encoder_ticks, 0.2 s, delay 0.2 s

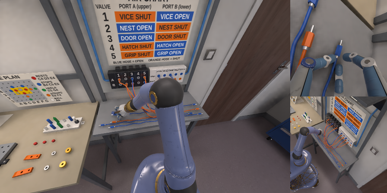R joints -11 24 8 119 91 21 -59, 538 258 18, 41 55 -72, 91 -23 34, 19, tips 0 -15 145, 16 10 147, -15 10 146. Torso joints 424. Base. Head -10 41. Camera 22 136 617, 74 -13 -66, -18 -98 0
1921,2324,2134,3404,3080,2287,1373,19,0,-15,145,16,10,147,-15,10,146,424,0,0,2048,1933,2515

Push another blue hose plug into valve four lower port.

1921,2329,2134,3402,3084,2284,1366,8,0,-11,146,9,5,147,-10,6,146,424,0,0,2048,1933,2515
